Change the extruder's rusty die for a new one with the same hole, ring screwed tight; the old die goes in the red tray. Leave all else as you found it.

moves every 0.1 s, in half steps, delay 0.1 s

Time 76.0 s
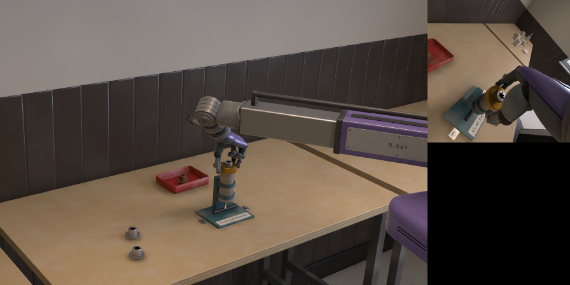C522 R521705715500600500563500577061t516509622i524585623m506584623r492529566l482531558e531654682

R501496499501382501500i500499500r500501504
R503498500501384501500t500501500r500502504l500502507
R503498500500382503500r500501503l500501505
R503498500500382503500r500501503l500501502
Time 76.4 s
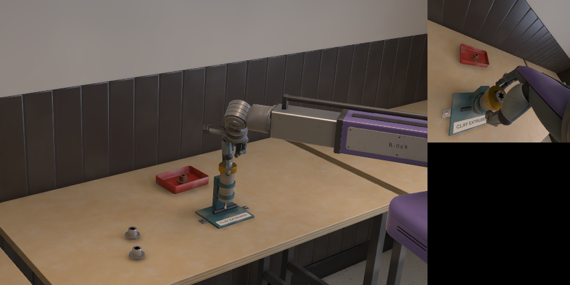C522 R521705715501600500490500599061t515509622i524585623m506585623r492530575l482531567e551654678

R503498500500382503500l500501502
R503498500500382503500
R503496500500384503500
R501496501500382503500
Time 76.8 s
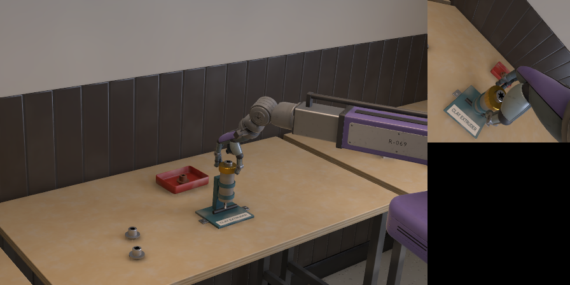C522 R521705714501600500422501562060t515510622i524585623m506585623r492531578l482532570e567654688

R501496501499382501500
R501498501499382501500
R503498500499380501500
R501498499497380500500
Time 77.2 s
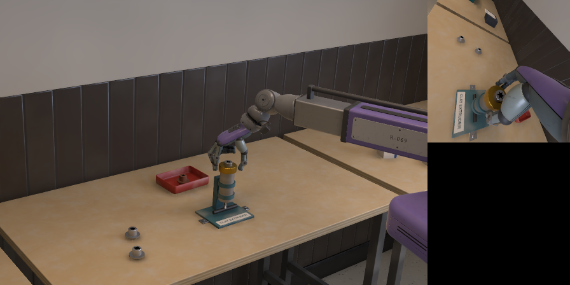C522 R521705714501600501400501498060t515510622i524585623m506585623r492532578l482533570e569654706

R501496499497380500500
R503496500497382500500
R503496500497382500500
R503496500497384497500t500501500i500502500m500499500
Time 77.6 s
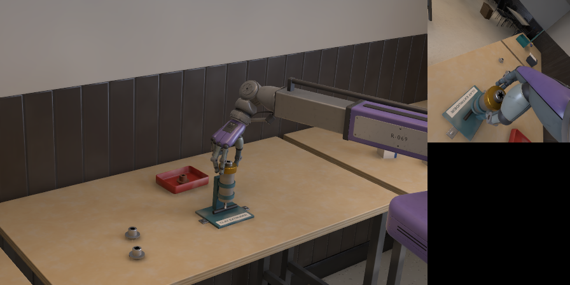C522 R521705714500600502440501420060t515510622i524585623m506585623r492532578l482533570e555654723

R501496499497398497500t500505500i500498500m500495500
R503496500497420497500i500494500
R501496499499452499500i500491500m500495500
Ri500492500m500495500
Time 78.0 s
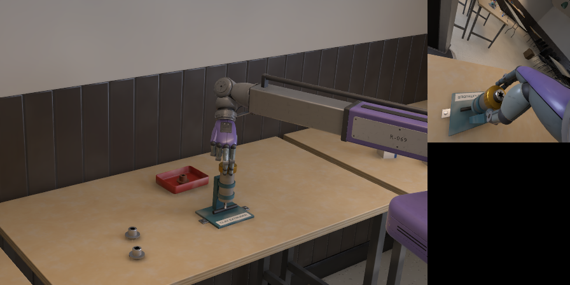C522 R521705714499600500504500400054t515513622i524583623m506581623r492532578l482533570e538654727

Ri500504500m500498500
Rt501516497i499498500m500492498r500499497l501499498
R503498500t502533490i498488499m500484495r500499496l501499496
R503498500500506500500t504542484i498480498m500478493r500499496l502499496
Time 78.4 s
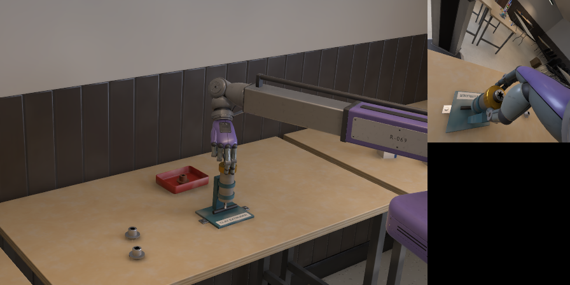C522 R521705714500600500513500401050t516515622i524581623m506578623r492531578l482532570e535654727

R504498499500524500500r500499496l502499496
R503498497500552500500t504542483i498479496m499475491r500499496l502500496
R503498497500584500500t504541483i498480496r500499496l501499496
R503498497500606500500t504539485i498482497m499477493r500499496l501499496
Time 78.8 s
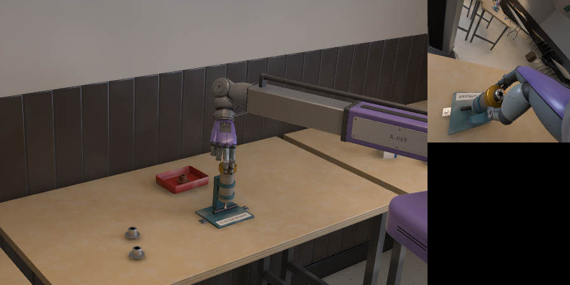C522 R521705715500600500497500400046t515517622i524578623m506578623r492530573l483531564e539654728

R503498497499616501500t503533488i499486498m500481494r500499496l500499496
R501498499500620503500t502525493i499491499m501486496r500499496
R501498499500620503500t501516497i499496500m501491498r500499496l500500497
R501498499501622501500t501511498i499499500m500493499r500500496
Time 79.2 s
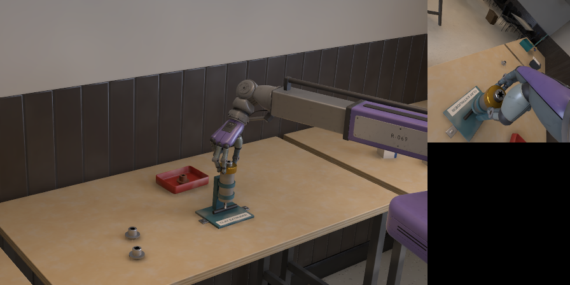C522 R521705715501600500431501428046t515517622i524578623m506577623r492529568l483530559e557654722

R501498499501620501500t501508499i499500500m500494499r500500496l501501499
R501498499501620501500t501509499i500499500
R501498499501618501500t502516497i499495500m500490498
R501498499501620501500t503526493i499490499m500485496r499501498l500500502
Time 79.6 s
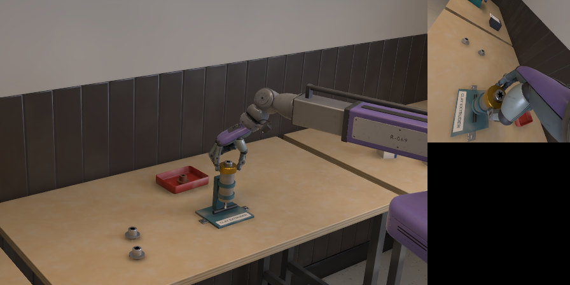C522 R521705715501600500400501501048t515515622i524579623m506578623r492528565l484531557e569654704

R501498499503618503500t504534489i499485498m499481494l500500501
R501498499503618503500
R501498499503618500500i498485498m499480494r500500498
R500498500501620499500t505531491i498486499m500481495
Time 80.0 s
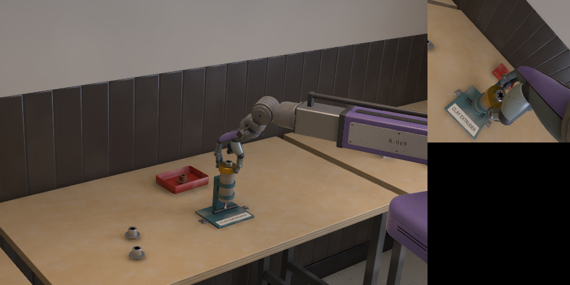C522 R521705715500600499431501573046t514517622i524578623m506577623r492529565l483531557e566654686

R501498501501620499500t504528492i498488499m500483496l501500500
R503498500503620500500t504525494i499490499m500485497
R503498500501620499500t503521495i499492499m500487497
R500498500501620499500t502518496i499493499m501489497
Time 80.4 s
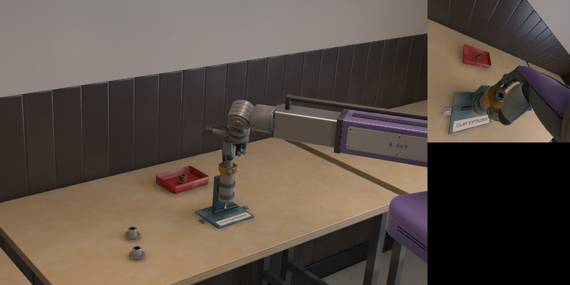C522 R522705715499600499505501600046t515516622i523578623m505577623r492529564l483531556e548654678

R501498501500620497500t501516497i499494500m501489498
R500498500500612497500t501510499i500496500m500494499
R501498501500592497500t501502500i500499500m499499500r500500499
R503498500501564499500t501500500i500501500m499500500r500500501
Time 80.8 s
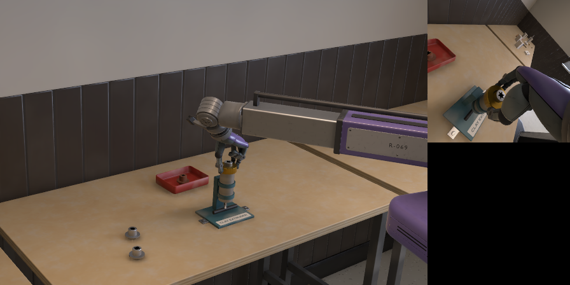C522 R522705714499600500574501567047t515516622i523579623m506578623r492529564l483531556e528654684

R503498500t501500500m500501500r499500500
R503498500500498500500t501500500i500501500r500500499
R503498500499472499500t501500500i500501500m500501500r500500499
R503498500499446499500t501497500i500504500m500504500
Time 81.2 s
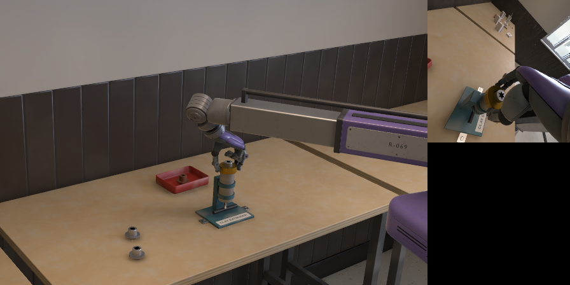C522 R522705715500600501589500546051t515514622i524580623m505579623r492529565l483531556e522654689

R501498499500418500500t500494500i500506500m500506500r500500503l499501504
R503498500500396503500l499500505
R503496500501384501500t499498500i500502500r499501509l499501510
R501496499501382501500m501501500l500500505
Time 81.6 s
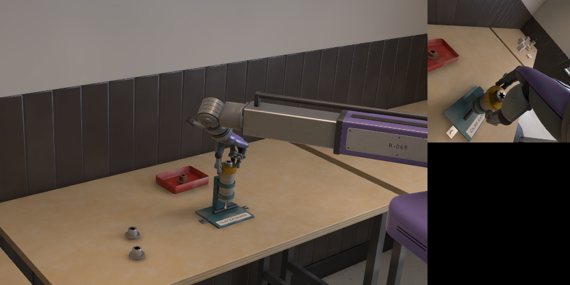C522 R521706715500600499556500583061t516509622i524585623m505584623r492529567l482531559e533654681

R501498499501380501500t499502500r499501505l500501508
R501498499501382501500r500501503
R503498500500382503500r500501503
R501498499500382503500r500501503
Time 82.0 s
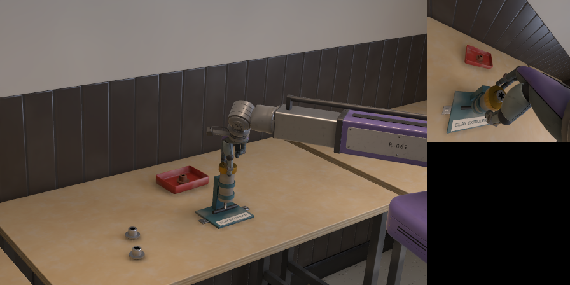C522 R521706715501600500480501598061t515510622i524585623m506585623r492530575l482531568e554654679

R503498500500382503500l500501502
R503496500500384503500
R501496501500382503500
R501496501498382504500
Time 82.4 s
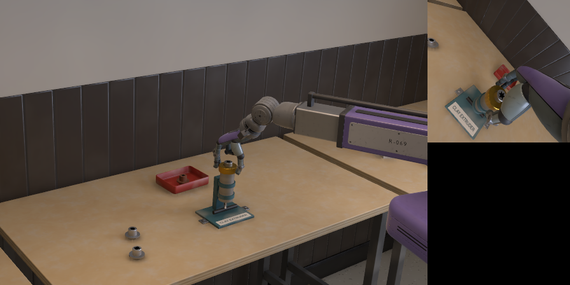C522 R521706714502600500416501554060t515510622i524585623m506585623r492531578l482532570e568654690

R501498501497382503500
R501496501497382503500
R500496500499382501500
R501496499497382500500
